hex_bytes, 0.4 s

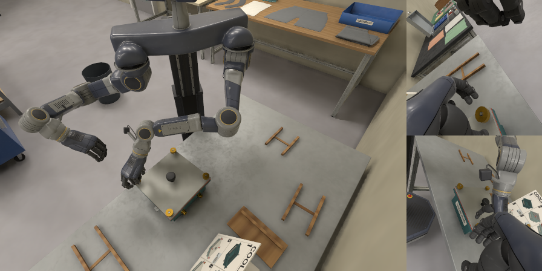R -468 675 498, -1 100 0, 100 1 -4, 40, tips 15 19 124, 21 74 126, 4 74 125, -13 75 122, -28 76 109. L -322 775 436, 0 100 0, 62 0 79, 55, tips 15 -12 125, 24 -84 126, 6 -81 125, -10 -40 66, -22 -39 59. Base. Camera 916, -4 76 65, 100 5 0

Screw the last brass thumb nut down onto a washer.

80080080080080080095E8008008008008008008008008008008008008008008007F97F984F8008008008338007FF7FB80081A7FE7FF81F7FA800800800800800800800800800
